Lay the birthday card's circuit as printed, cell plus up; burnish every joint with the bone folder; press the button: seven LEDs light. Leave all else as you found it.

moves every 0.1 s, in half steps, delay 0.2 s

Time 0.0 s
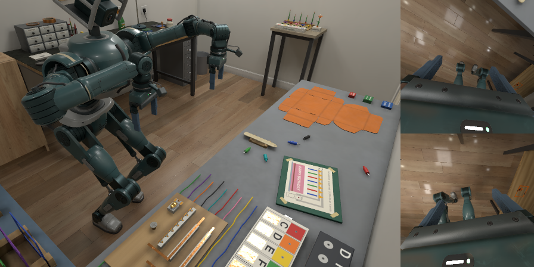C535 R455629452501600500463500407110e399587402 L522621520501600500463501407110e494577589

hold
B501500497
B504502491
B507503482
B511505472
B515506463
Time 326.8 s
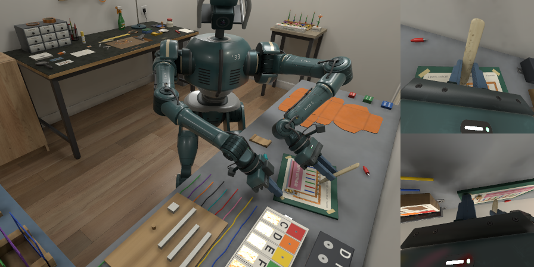C535 R566656390571568480526500596000e473608451 L611645401572547449442500418023e624585468

L492506481
L492506481
L495506481
L494506479
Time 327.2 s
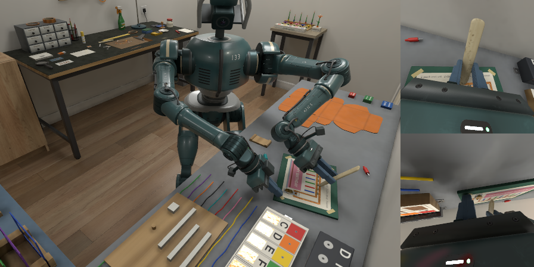C535 R566656390571568480526500596000e473608451 L609645397572547449442500418023e621585466

L492506481
L492506481
L492506481
L492506481
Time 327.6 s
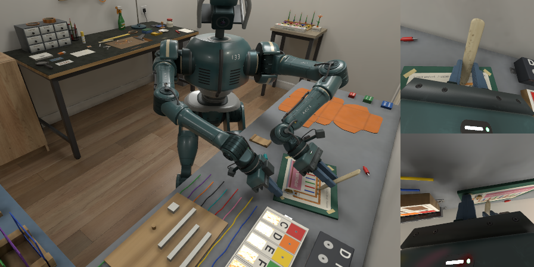C535 R566656390571568480526500596000e473608451 L608645393572547449442500418023e619586465

L492506481
L492506481e484498493
L492506481
L492504481
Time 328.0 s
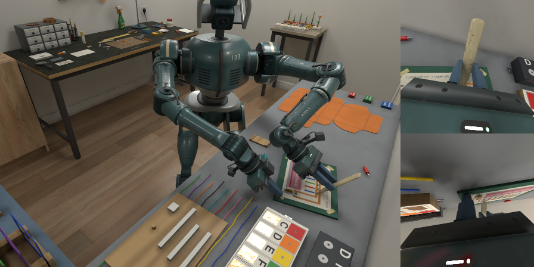C535 R566656390571568480526500596000e473608451 L606645390572547449442500418023e616587463

L493498485
L496490488
L498490491
hold
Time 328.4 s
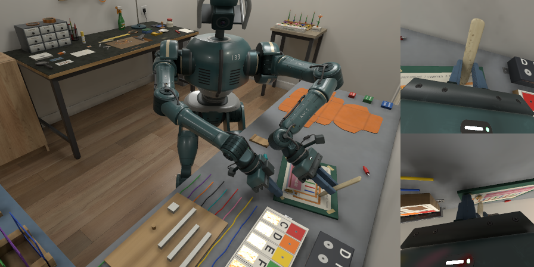C535 R566656390571568480526500596000e473608451 L605645386572547449442500418023e613587462

L500500497
hold
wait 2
R491504502
R480490501
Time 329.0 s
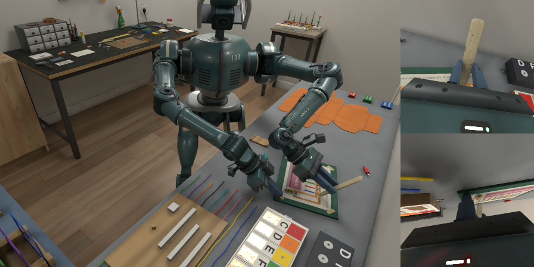C535 R566656390571568480526500596000e473608451 L604644385572547449442500418023e612587461

R464470493
R447452488
R429448485
R417452482e433468503
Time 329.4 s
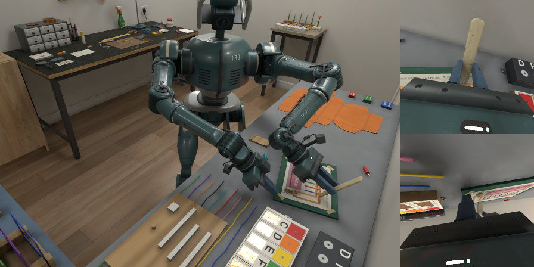C535 R561652389570569481526500596000e469606451 L604644385572547449442500418023e612587461

R410450477
R411452479500500500500 L496500501
R410452480 L477500500
R410452480 L456498499499500498500
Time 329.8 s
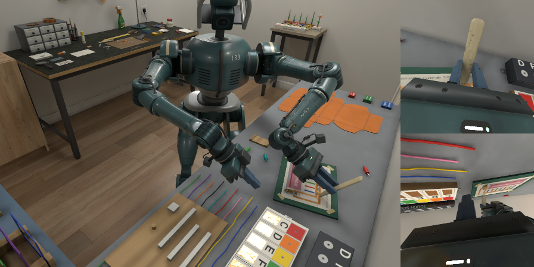C535 R543641385570569481526500596000e456600451 L604644385572547449442500418023e612587461

R410452477 L435496498497500497500
R413454478 L428498499497500497500e445502480
R421458481 L440504499497500497500
R432464485 L460510498
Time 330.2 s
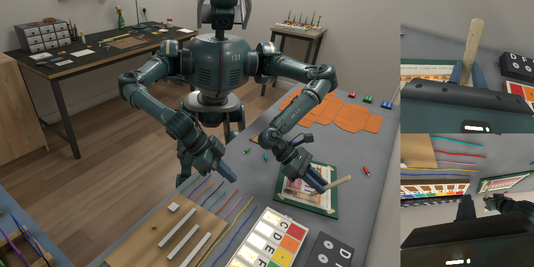C535 R524630381570569481526500596000e444596454 L594643385572546449442500418023e607588459

R453476489 L482516499
R470482491 L493514501
R486492496 L493510503
L488510504
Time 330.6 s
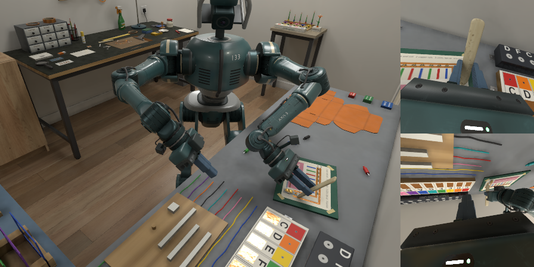C535 R511624378570569481526500596000e439594456 L587645385573544448442500418023e599589456

R499504498 L485510507
L485510507
L494504502
L506498498
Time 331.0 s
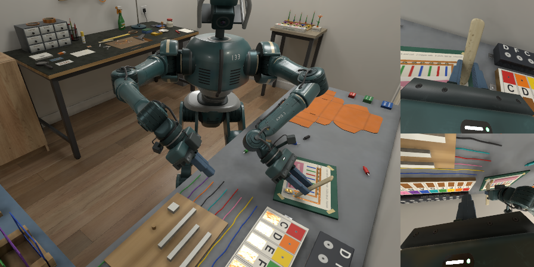C535 R510623378570569481526500596000e439593456 L585645386573544448442500418023e598590456

L516498495
L518498493
L512504496
L502510499
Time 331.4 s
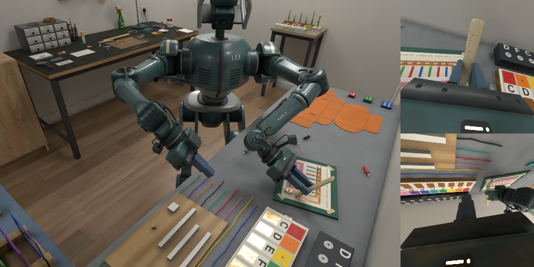C535 R510623378570569481526500596000e439593456 L586645385573545448442500418023e599590456

L493508503
L487510506
L485510507e488498497
L485508507
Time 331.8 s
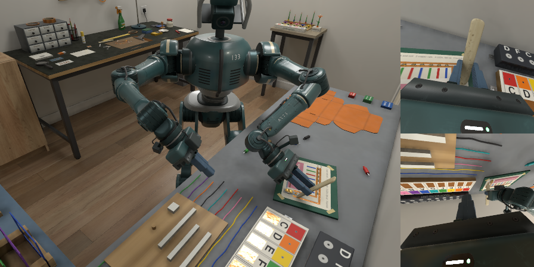C535 R510623378570569481526500596000e439593456 L586645385573544448442500418023e599590456

L488500504
L496492501
L502490499
hold
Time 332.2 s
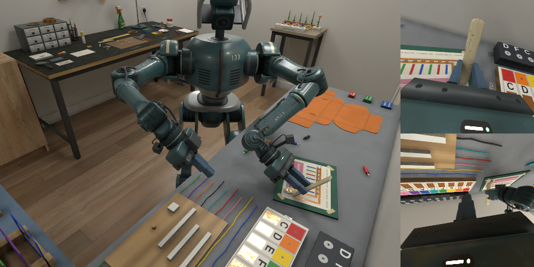C535 R510623378570569481526500596000e439594456 L584645386573545448442500418023e597589456

hold
R500500500
hold
hold
L498498501
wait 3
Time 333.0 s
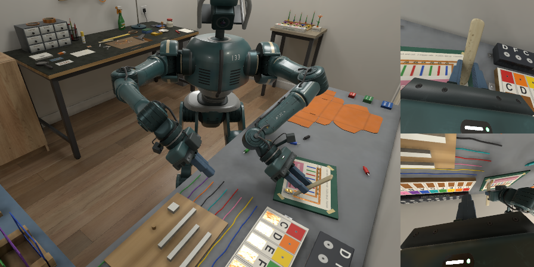C535 R510623378570569481526500596000e439593456 L584644386573545448442500418023e598589456

L513496510499500498500
L526496520497500497500
L528500522
L519508518500500497500
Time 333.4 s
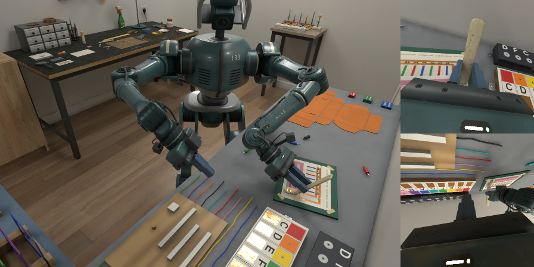C535 R510623378570569481526500596000e439593456 L585643387573544448442500419023e599588456

L509514511
L501516504
L494510502
L488508504
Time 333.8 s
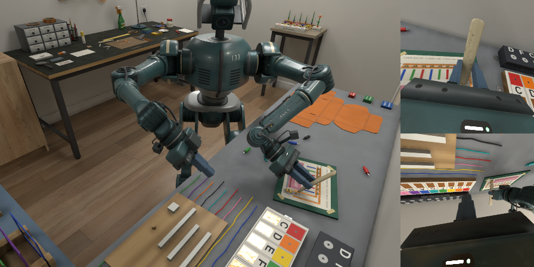C535 R510623378570569481526500596000e439593456 L589645391574543448442501419023e603588458

L484508505
L485508507
L494502502
L504496499
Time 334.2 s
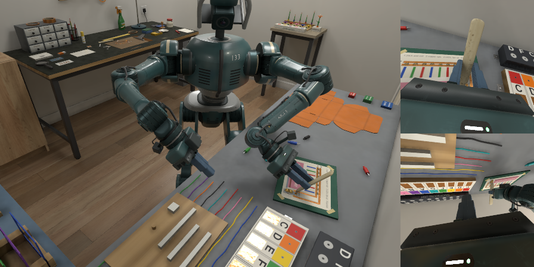C535 R510623378570569481526500596000e439593456 L587645391574542448442500418023e602589457

L513496494e505490503
L515498493
L509506495
L502510499
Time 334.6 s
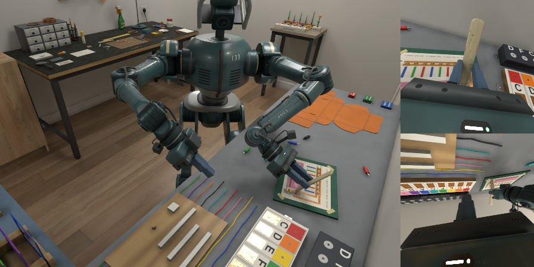C535 R510623378570569481526500596000e439594456 L588644391574543448442501419023e602588457

L494508502
L488508504
L483508508
L483506508
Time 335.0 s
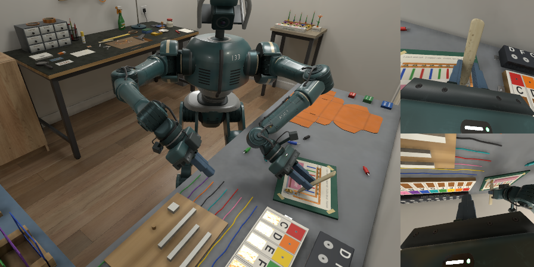C535 R510623378570569481526500596000e439593456 L589645391574542448442500418023e603588457

L491498505
L498490501
L503490497502498506500
L503498497506496511500
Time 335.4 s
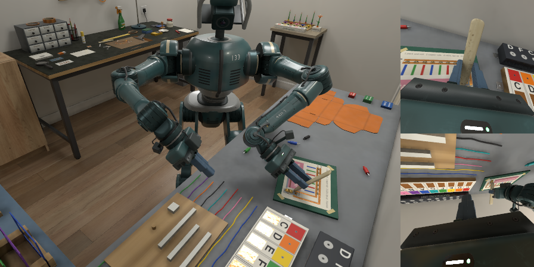C535 R510623378570569481526500596000e439594456 L586645392574543448442501419023e601588457

L506506495511494517500
L509510495515492522500
L511512494517490527500
L511512494517488530500e518500506
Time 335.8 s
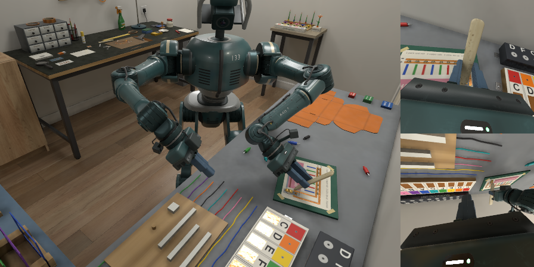C535 R510623378570569481526500596000e439594456 L587644391572550452444500417023e603588458

L512512493518488532500
L511512491518488532500
L511514494516488533500
L511512494515488532500
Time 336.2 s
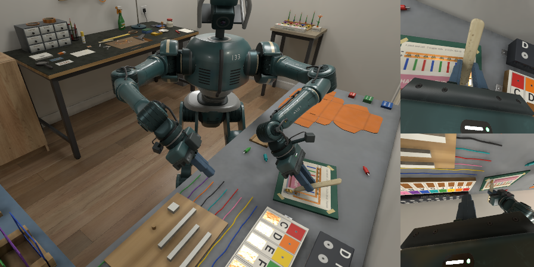C535 R510623378570569481526500596000e439593456 L589647390562570465451500413023e607588459

L511510494513490528500
L508510494510492525500
L506506495507494518500
L506504498504496512500
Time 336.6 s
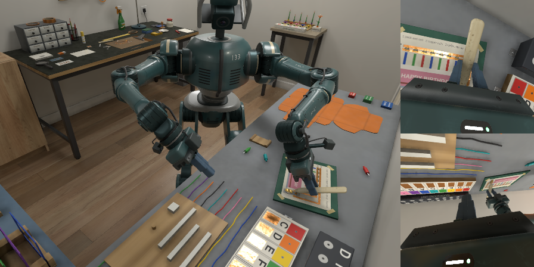C535 R510623378570569481526500596000e439593456 L592649388547586479459500409023e610591460

L502502499502498506500
hold
hold
hold
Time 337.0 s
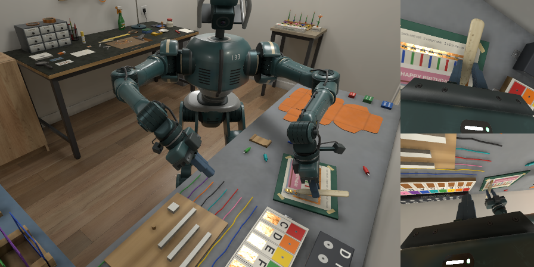C535 R510623378570569481526500596000e439593456 L593650388538591483462499408023e611593460

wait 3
L500504500500502497500
L502508499499504496500
L502512499
L500510500
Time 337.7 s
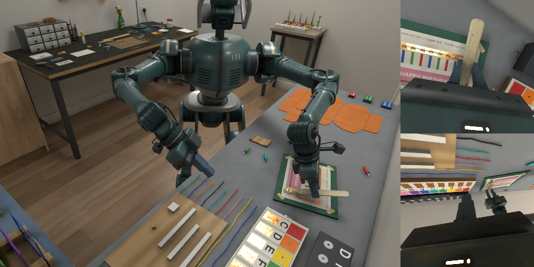C535 R510623378570569481526500596000e439593456 L593651388539591483461500408023e611593460

L500506500
hold
hold
hold
hold
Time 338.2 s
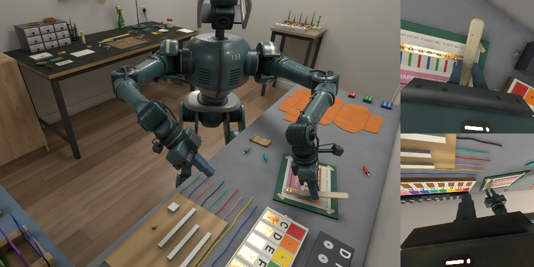C535 R510623378570569481526500596000e439593456 L593652388540590482460500408023e611593460

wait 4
R512506503 L503492503499500496500
R528514506 L508482507498502491500
R547526511 L518480513493506485500e517480509
R564532516 L526482520490508478500e525476516
R579538519 L534486527487510472500e532478521
R586544521 L537488530486510470500
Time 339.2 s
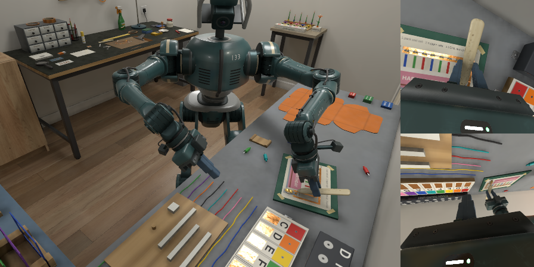C535 R515626379570569481526500596000e440594455 L595649389545587479458500409023e613591461

R589546521 L541488532485512468500
R589544521 L538488531484512467500
R592546521 L538486531482512468500
R589546521 L538488531482512471500
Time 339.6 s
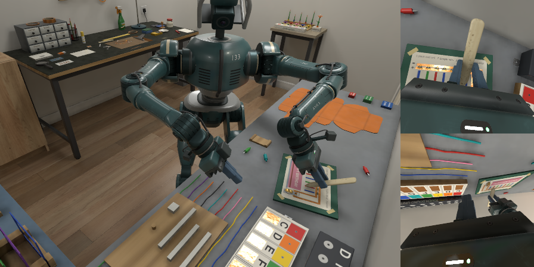C535 R533635383570569481526500596000e448597453 L602647395560573467451500413023e620587465

R585544519 L534488527483510473500
R581542517 L529490523486508476500e517492515
R565534514 L521494517489506483500e512490511
R548530512 L514496512492504491500e509496508
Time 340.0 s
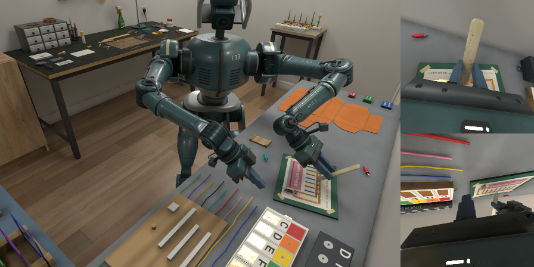C535 R552645387570569481526500597000e460602451 L610644401570553452444500417023e626586470

R532526508 L508498507496502495500
R524524504
R517522502
R514522502
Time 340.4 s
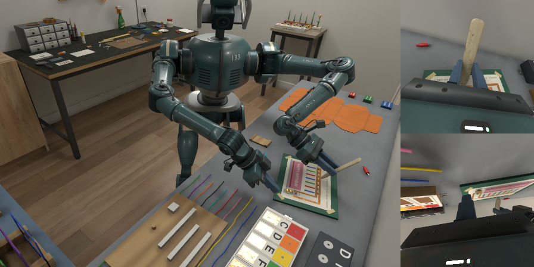C535 R563651390570569481526500596000e469605451 L613643404572544447441500419023e628585471

R506518501
R503512500
R500510500
R500514500
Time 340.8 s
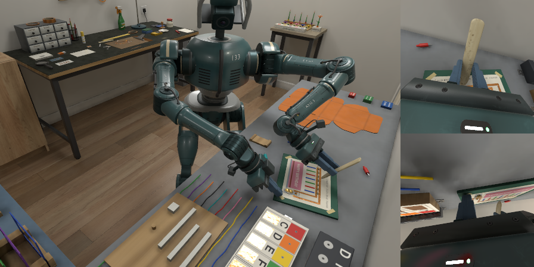C535 R566656390570569481526500596000e473608451 L613643404572544447441500419023e628585471

R498516501
hold
hold
hold
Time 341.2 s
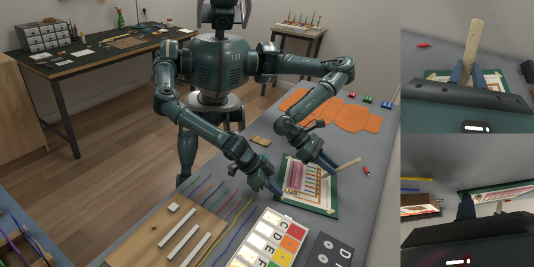C535 R566656390571568480527500596000e473608451 L613643404572544447441500419023e628585471

hold
L500500497
L502500496
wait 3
L500510500
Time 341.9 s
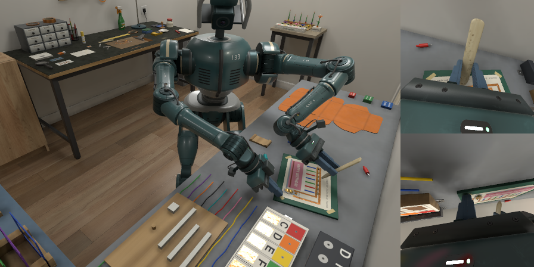C535 R566656390571568480527500596000e472608451 L613643404572544447441500419023e628585471

L500516500501500502500
L500518500
L499514498501500502500
L498510494
L495508491
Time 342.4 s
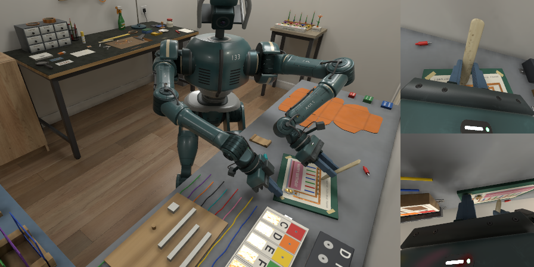C535 R566656390571568480527500596000e472608451 L613645404572544447441500419023e628586471

L496508488
L496508488
L496508488
L496508488
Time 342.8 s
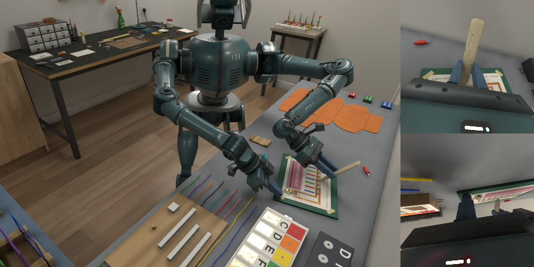C535 R566656390571568480527500596000e472608451 L612645403572545447441500419023e627587470

L496508488
L496508488
L496508488
L496508488
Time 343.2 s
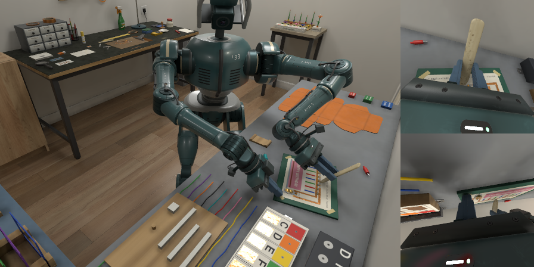C535 R566656390571568480527500596000e472608451 L612645401572545447441500419023e626587469

L494508487
L494508487
L496508488
L496508488
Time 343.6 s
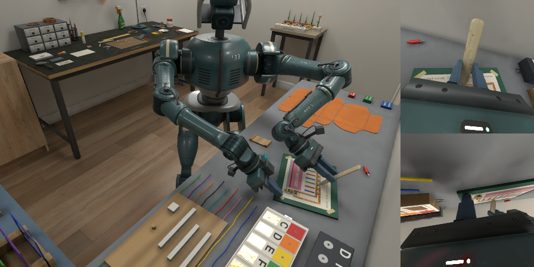C535 R566656390571568480527500596000e472608451 L611645399572545447441500419023e624588468

L496508488
L496508488
hold
hold
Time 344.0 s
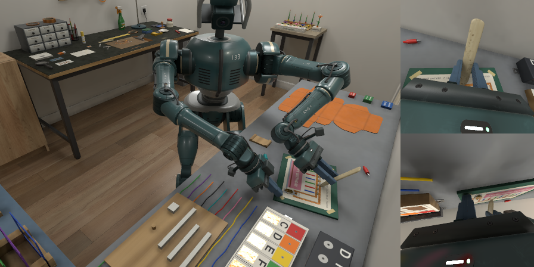C535 R566656390571568480527500596000e472608451 L610645397572545447441500419023e622588467

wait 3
L501508502
L504508505499500498500
L505508509e501496502
L507508512
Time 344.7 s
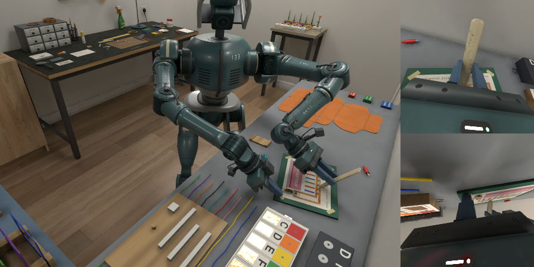C535 R566656390571568480527500596000e472608451 L609645396572545447441500419023e622588466

L507508512
L508508509
L508508509
L507508512
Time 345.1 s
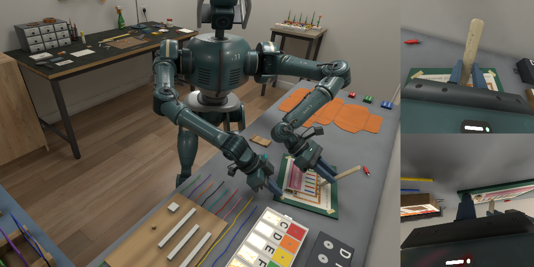C535 R566656390571568480527500596000e472608451 L610645398572543446441500419023e623587467

L507508512
L506508511
L506508511
L506508511
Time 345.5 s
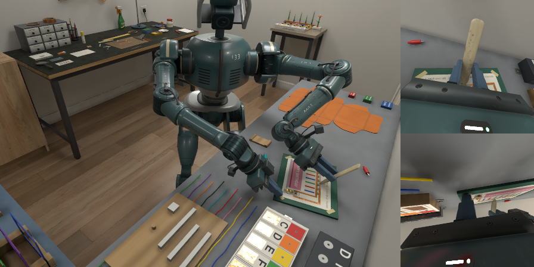C535 R566656390571568480527500596000e472608451 L611645400572544446441499420023e625587468

L509508511
L509508511
L506508511
L505508509
